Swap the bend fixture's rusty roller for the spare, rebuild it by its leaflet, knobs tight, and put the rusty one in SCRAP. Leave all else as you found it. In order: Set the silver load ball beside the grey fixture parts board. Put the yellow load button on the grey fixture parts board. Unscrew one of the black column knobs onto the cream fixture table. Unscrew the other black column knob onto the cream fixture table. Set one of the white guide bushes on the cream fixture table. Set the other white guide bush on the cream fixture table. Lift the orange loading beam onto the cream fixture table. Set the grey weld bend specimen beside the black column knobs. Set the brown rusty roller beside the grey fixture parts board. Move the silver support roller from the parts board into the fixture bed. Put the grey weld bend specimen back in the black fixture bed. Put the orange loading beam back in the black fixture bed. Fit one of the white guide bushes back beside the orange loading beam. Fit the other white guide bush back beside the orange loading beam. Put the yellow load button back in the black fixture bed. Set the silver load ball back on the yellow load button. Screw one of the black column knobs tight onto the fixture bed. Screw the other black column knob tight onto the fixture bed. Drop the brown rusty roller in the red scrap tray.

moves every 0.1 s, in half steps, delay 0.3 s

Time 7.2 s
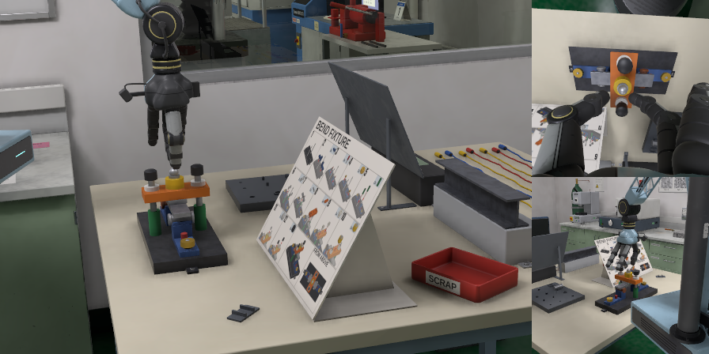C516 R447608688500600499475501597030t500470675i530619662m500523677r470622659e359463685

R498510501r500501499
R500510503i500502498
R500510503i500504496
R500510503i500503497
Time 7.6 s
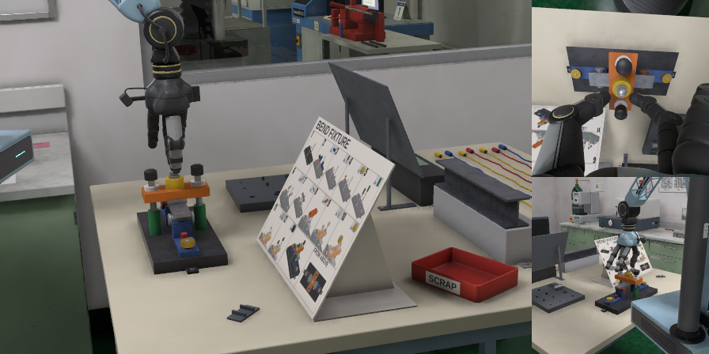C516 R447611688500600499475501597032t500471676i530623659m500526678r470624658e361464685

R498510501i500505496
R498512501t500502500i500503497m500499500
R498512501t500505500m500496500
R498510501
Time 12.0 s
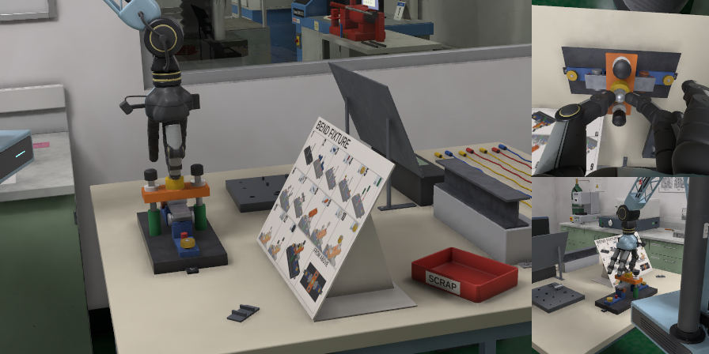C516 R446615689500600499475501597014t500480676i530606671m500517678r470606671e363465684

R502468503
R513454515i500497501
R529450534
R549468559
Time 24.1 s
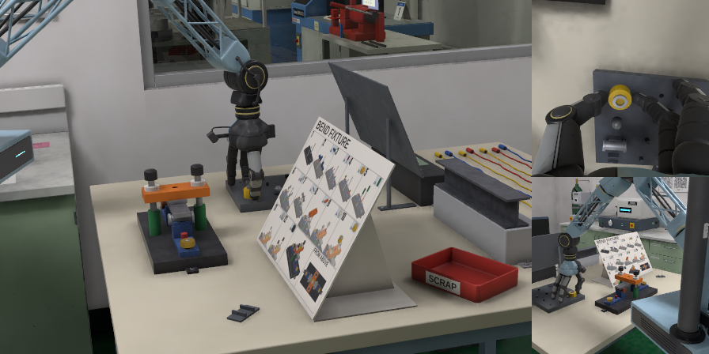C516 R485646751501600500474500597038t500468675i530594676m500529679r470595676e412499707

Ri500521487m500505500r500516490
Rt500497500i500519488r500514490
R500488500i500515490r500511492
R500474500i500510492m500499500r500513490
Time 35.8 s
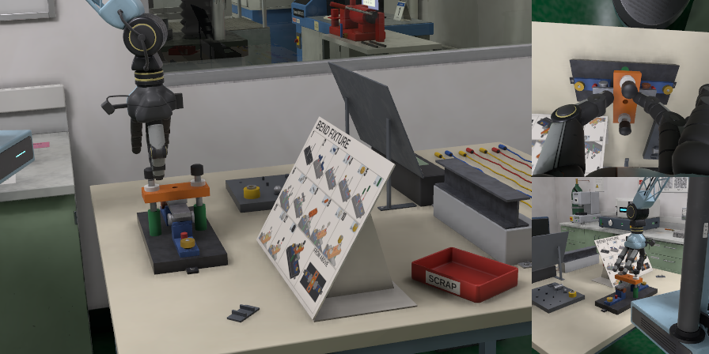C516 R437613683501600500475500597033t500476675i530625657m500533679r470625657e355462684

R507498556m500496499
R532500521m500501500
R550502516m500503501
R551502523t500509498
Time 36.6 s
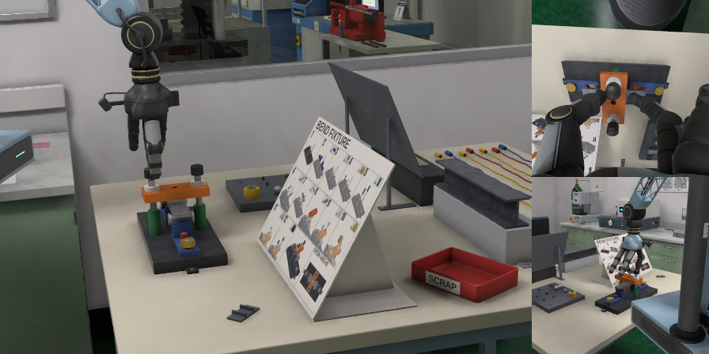C516 R437613691501600500476501597036t500465677i530625657m500524678r470625657e355462687

R452500487t500498501
R453500482t500497501m500491498
R464502515m500489498
R478500559m500488497
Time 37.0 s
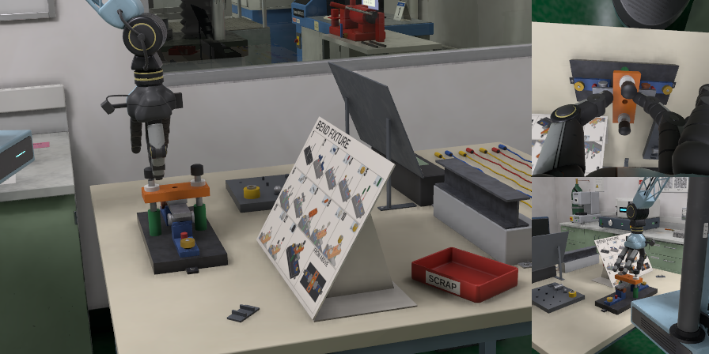C516 R437613684501600500475500597033t500476675i530625657m500532679r470625657e354462685

R506498554m500496499
R530500515m500501500
R538504491t500506499m500503501
R524508486t500504499m500500501
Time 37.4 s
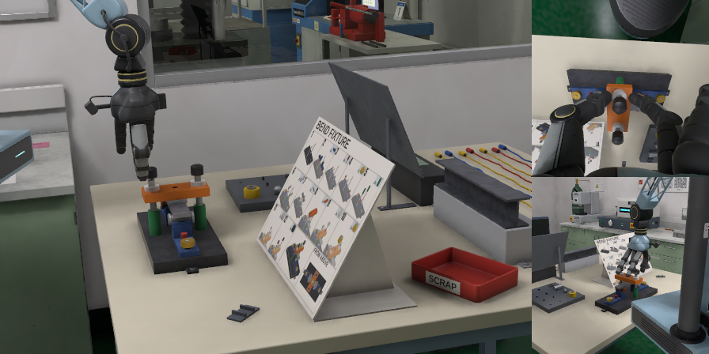C516 R429613687501600500475500597027t500473676i530625657m500523678r470625657e349460688

R504506488t500502499m500496501
R500504493
R502502499m500495500
R502500499500496500500t500502499m500498499
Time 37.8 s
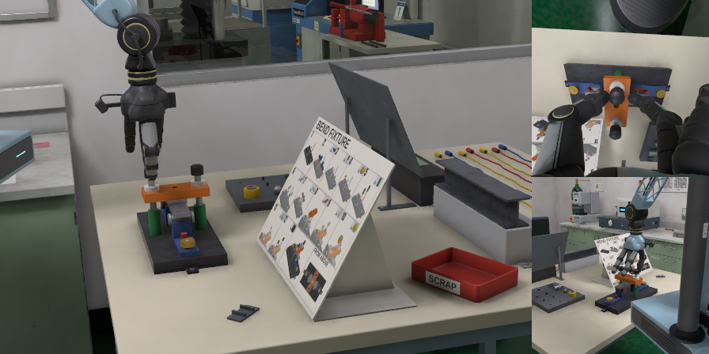C516 R434613687500600500475500597031t500470677i530625657m500524678r470625657e353461686

R500496497500472500500t500505499i500498502m500494498r500498502
R500494500500448500500t500510498i500493506m500487495r500493506
R500492500500436500500t500513496m500479491
R499494498500438500500t500513496i500493506r500492506
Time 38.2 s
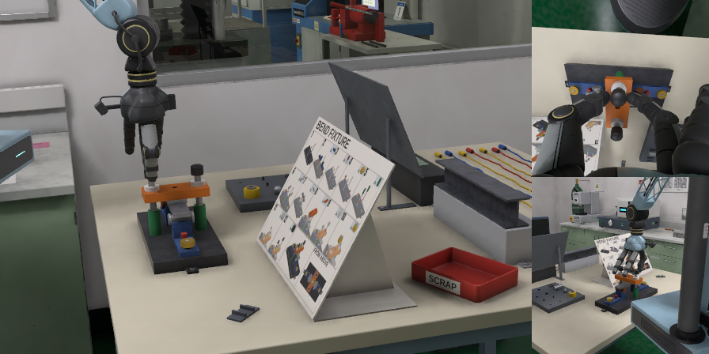C516 R434614686501600500474500597027t500470676i530625657m500520679r470625657e354461686

R499496498500460500500t500513496i500492506m500480492r500492506
R500498500i500492506r500492506
Ri500492506r500492505
Ri500492505r500492505
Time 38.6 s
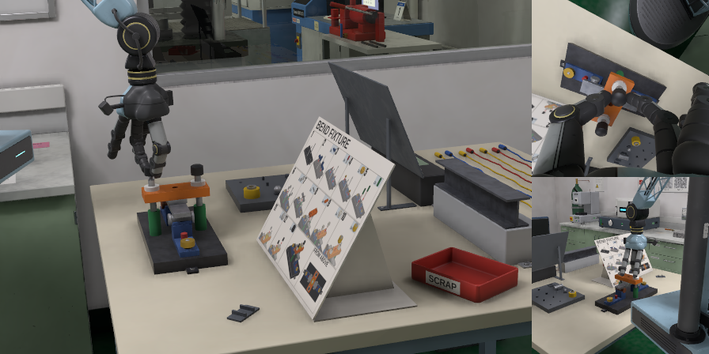C516 R434613686500600500437500578022t500473675i530618662m500519677r470618663e353461684

R500498500500500500500i500493504r500492505
R500486500i500497502r500492505
R498476504i500495503r500492504
R490478517500506500500
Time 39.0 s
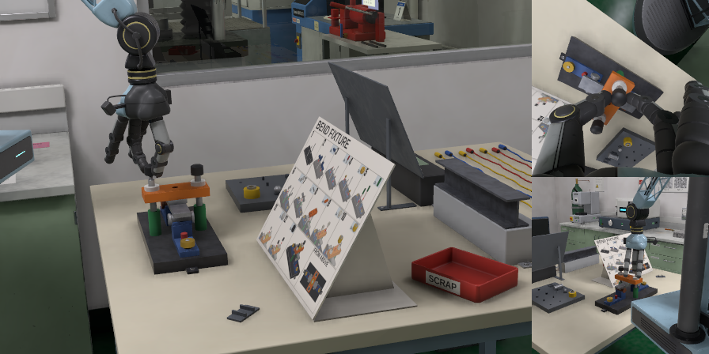C516 R434612686500600500432500574022t500473675i530610669m500519677r470608669e352461684

R483492534500510500500i500497501r500496502
R473514558500516500500i500499500r500496502
R462536578500522500500i500498501
R457554592500524500500i500496502
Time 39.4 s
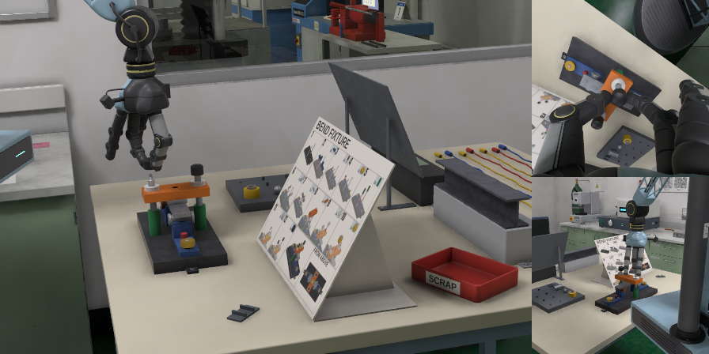C516 R433609687500600500433500575022t500473675i530603673m500519677r470599675e349460686

R455562593500524500500
R456566587500524500500
R460564582500524500500
R462564575501522502500i500498501
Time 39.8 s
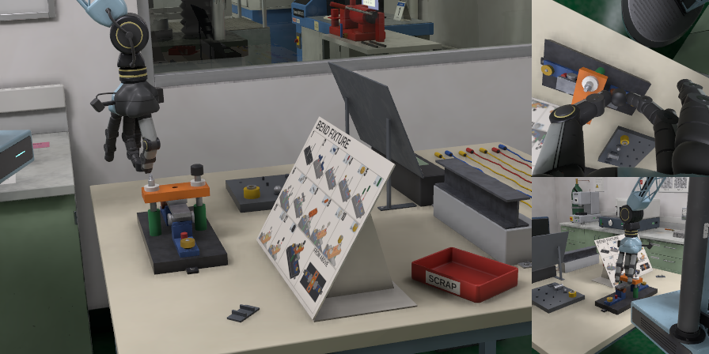C516 R426615702501600499445501583022t500473675i530600674m500519677r470595676e350460691

R466564570503520500500e562522512
R467566567502518499500e571528507
R469568563502518499500e577534512
R471568560500516500500e577538526
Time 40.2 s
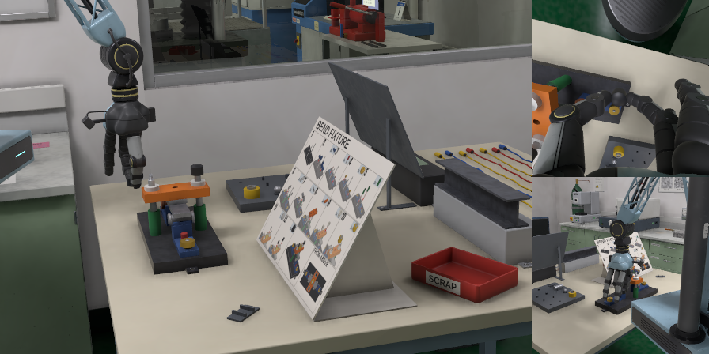C516 R418629720500600499460501592022t500473675i530598675m500519677r470595676e360463696

R479562544500512500500
R487552524t500510497m500485495
R494538509503502500500t500503499m500495498
R498526501t500499500m500500499
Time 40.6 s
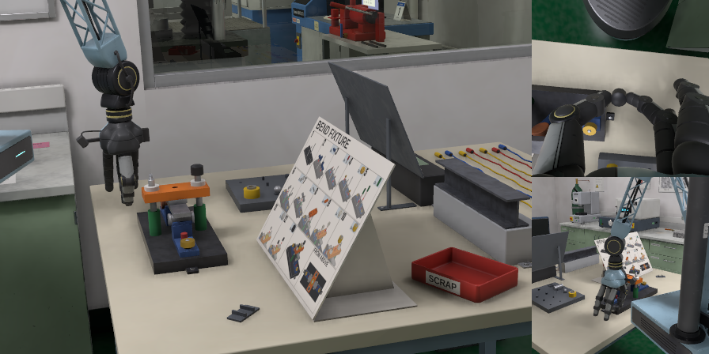C516 R411643733501600499472501596022t500473675i530597676m500519677r470595676e376469700

R500514497m500501500
Rt500499500
Rt500498500
Rt500496500m500502500
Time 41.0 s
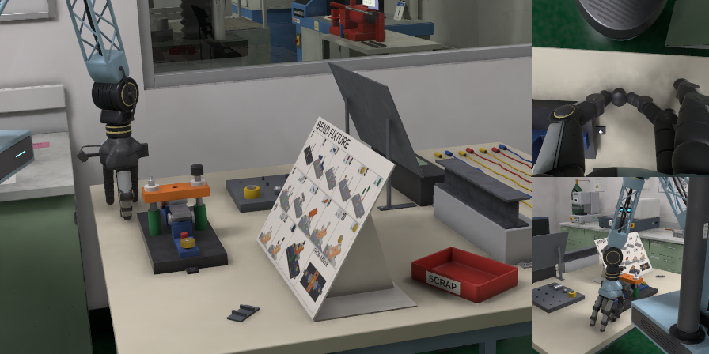C516 R410652737500600500475500597024t500473675i530597676m500520678r470595676e384474706

Rt500493500i500509495m500508500r500510495
Rt500492501i500517490m500511500r500517491
Rt500491501i500520487m500512501r500521487
R500498500t500492501i500516489m500510501r500519487
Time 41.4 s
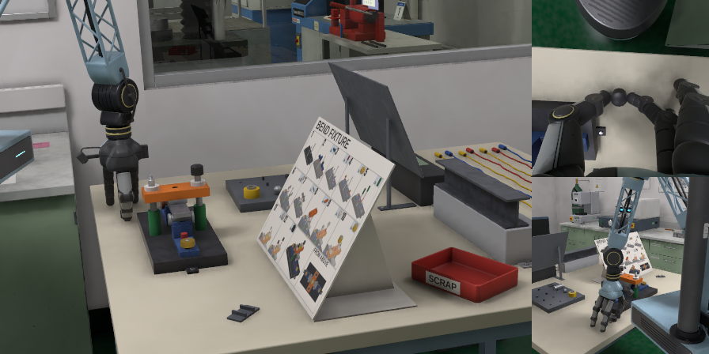C516 R409652737500600500475500597026t500471675i530597676m500521678r470595676e384475706

R500484500t500497501i500514489m500504501r500515488
R502464499500502500500t500502500m500497500
R509446489500506500500t500509498i500501500m500486497r500501499
R526438477500512500500t500501500i500502498m500499500r500503497
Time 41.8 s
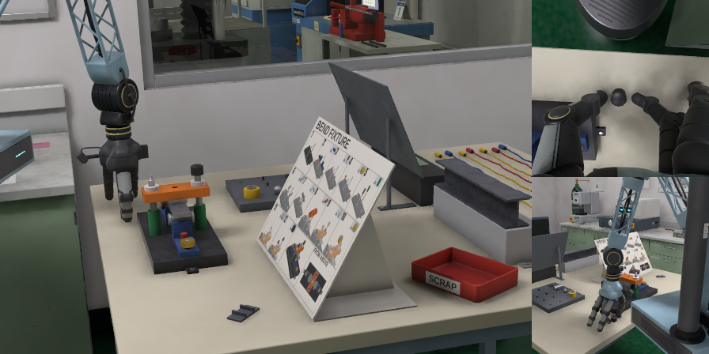C516 R409652737500600500475500597044t500464675i530615664m500531678r470615665e384475706

R548430457500520500500t500502500m500500501e440468467
R566424441500528500500t500500501i500502498m500500501r500504496e435468480
R577422432500536500500t500507499i500496503m500489497r500501499e443476479
R585424426500538500500t500502500i500501499m500501500r500504496e459486473
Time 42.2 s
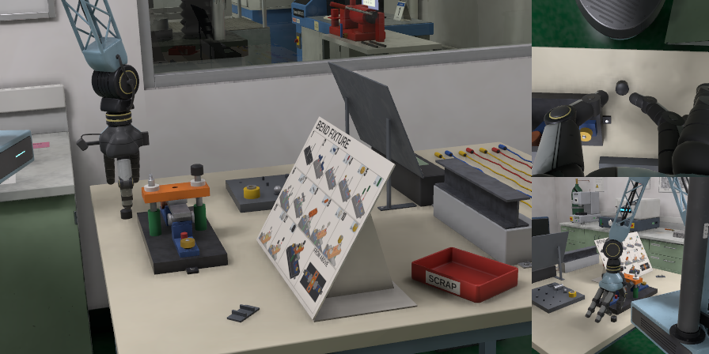C516 R412643734501600500479500598034t500468675i530622659m500525677r470621661e376469699

R587428422500538500500r500503497e473492475
R587430422500538500500t500499501r500505496
R589432421500540500500m500503501
R589436418498540501500
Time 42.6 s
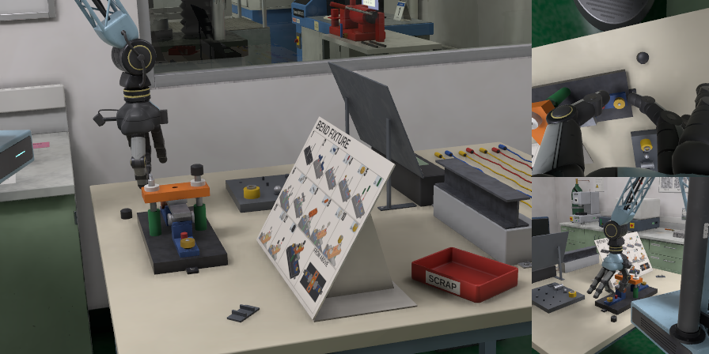C516 R427626721501600500502500600028t500470675i530622659m500522676r470620661e364464694

R585444423498538501500r500504496
R575454433498534501500
R556470448499526498500
R537484466499516498500r500504496
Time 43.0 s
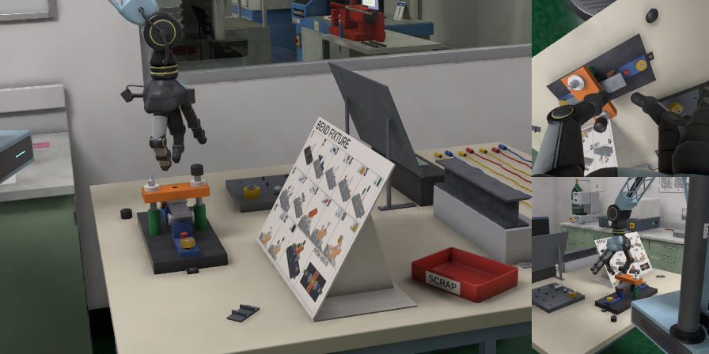C516 R445612704500600500530499595036t500469676i530624657m500529678r470622659e362464689

R517494483499508498500r500503497
hold
R500500500
hold
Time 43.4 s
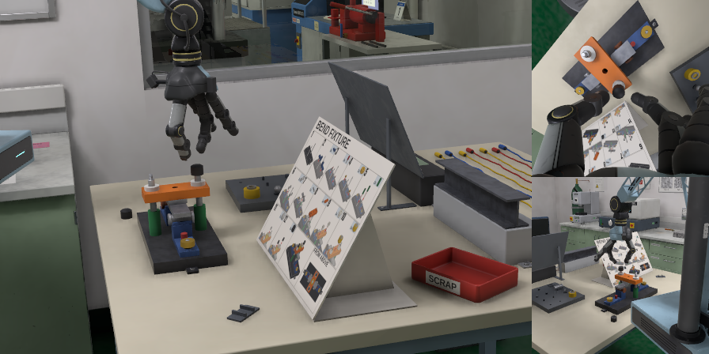C516 R458605693500600500548500588036t500469676i530624657m500529678r470621660e366466686

Rr500503497
hold
R500508500
R500522500r500503497
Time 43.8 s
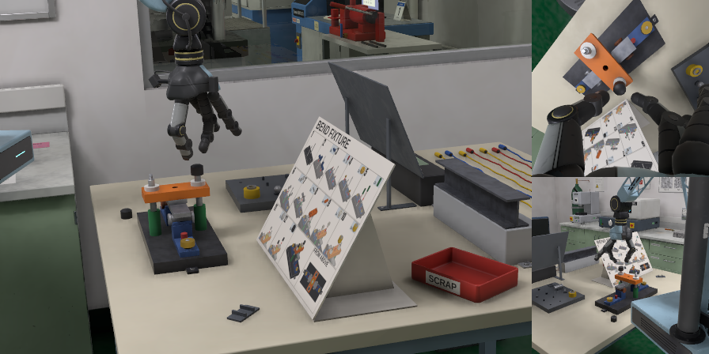C516 R458605693501600500549500587036t500469676i530624657m500529678r470621661e366466686

R500536497t500504500m500496500r500505495
R499544498t500505500m500494500
R499542498t500505500
R500532500t500505500m500494500
